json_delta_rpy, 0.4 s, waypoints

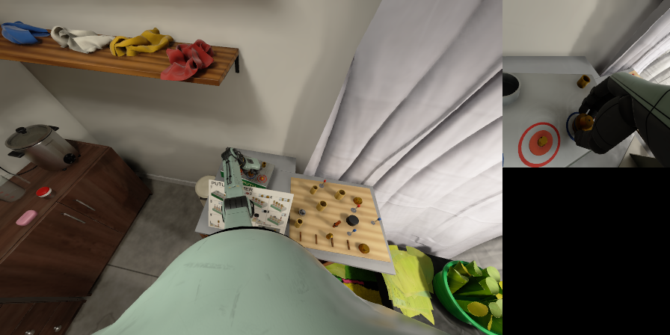R 724 -29 881, 2 0 -100, 27 -96 1, 31, tips 18 30 148, 30 79 150, 8 81 150, -13 51 67. Base. Camera 103 30 1767, 60 -6 -80, -7 -100 2

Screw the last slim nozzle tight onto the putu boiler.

{"arm": {"position": {"x": 0.2, "y": 1.1, "z": -1.1}, "rotation": {"roll": -0.1, "pitch": 0.4, "yaw": -5.4}, "grip": 0.14, "thumb": {"thumb_x": 2.9, "thumb_y": 15.2, "thumb_z": -3.5}, "index": {"index_x": -0.7, "index_y": -5.4, "index_z": -1.9}, "middle": {"middle_x": -0.1, "middle_y": -8.7, "middle_z": -2.8}, "ring": {"ring_x": 0.0, "ring_y": 0.0, "ring_z": -0.1}}}
